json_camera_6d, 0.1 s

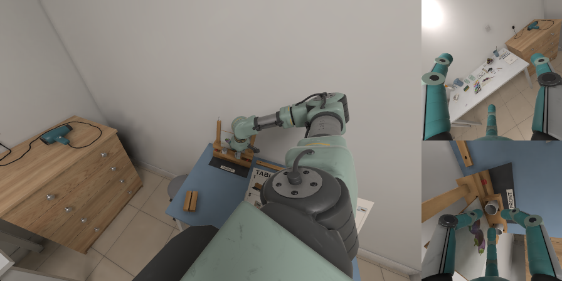R 150 56 846, 9 46 88, -92 38 -11, 39, tips 0 -27 147, 23 14 146, -24 14 147. L -539 360 -206, -76 -17 62, 61 -51 61, 142, tips 0 82 147, 71 -41 147, -71 -41 147. Base. Head -48 43. Camera 794, 0 -73 -68
{"right": {"position": [0.150, 0.056, 0.846], "rotation": [0.387, 0.802, -0.455, -0.918, 0.383, -0.106], "gripper": 0.039, "thumb": [0.000, -0.027, 0.147], "index": [0.023, 0.014, 0.146], "middle": [-0.024, 0.014, 0.147]}, "left": {"position": [-0.539, 0.360, -0.206], "rotation": [-0.218, -0.843, -0.492, 0.608, -0.512, 0.607], "gripper": 0.142, "thumb": [0.000, 0.082, 0.147], "index": [0.071, -0.041, 0.147], "middle": [-0.071, -0.041, 0.147]}, "base": [0.000, 0.000, 0.000], "head": [-0.839, 0.746]}

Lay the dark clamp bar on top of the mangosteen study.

{"right": {"position": [0.149, 0.057, 0.844], "rotation": [0.397, 0.789, -0.469, -0.913, 0.392, -0.113], "gripper": 0.048, "thumb": [0.000, -0.035, 0.147], "index": [0.031, 0.018, 0.147], "middle": [-0.031, 0.018, 0.147]}, "left": {"position": [-0.539, 0.360, -0.207], "rotation": [-0.218, -0.843, -0.492, 0.608, -0.512, 0.607], "gripper": 0.142, "thumb": [0.000, 0.082, 0.147], "index": [0.071, -0.041, 0.147], "middle": [-0.071, -0.041, 0.147]}, "base": [0.000, 0.000, 0.000], "head": [-0.837, 0.745]}
